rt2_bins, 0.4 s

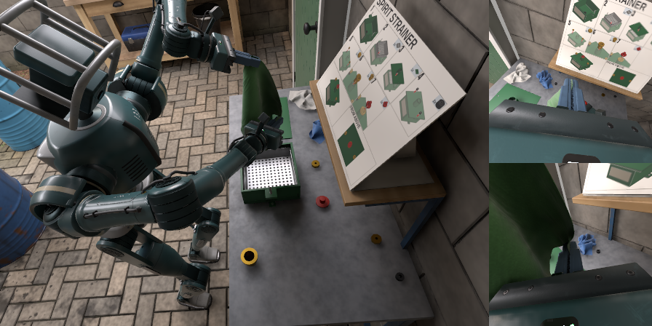R 501 192 277, 40 88 -24, 91 -42 -1, 2. L 447 194 492, 82 28 -49, 33 -95 0, 2. Base. Camera 571 -500 928, -19 61 -77, 98 13 -13

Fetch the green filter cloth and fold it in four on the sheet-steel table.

0 133 107 143 95 138 99 255 132 119 140 128 133 123 255 128 128 128
